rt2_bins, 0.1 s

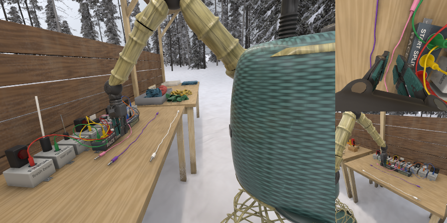R 731 -122 62, 0 0 -100, 100 -5 0, 22. Base. Camera 251 591 368, 28 -92 -26, -96 -26 -9

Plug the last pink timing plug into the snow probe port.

0 129 128 121 128 128 128 206 128 128 128
